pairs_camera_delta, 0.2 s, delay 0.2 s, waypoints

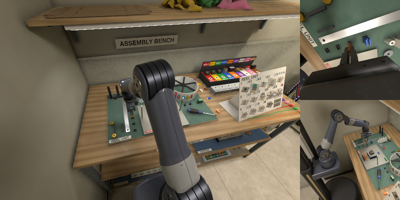R -119 84 800, 0 72 69, -23 -67 70, 6. Base. Camera 688, 0 -72 -70

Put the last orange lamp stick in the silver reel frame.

position x=+43 y=-4 z=-55 rotation rx=+0.1 ry=-0.1 rz=+0.0 grip=-6 | base forward=+1 left=+0 turn_left=+0.0
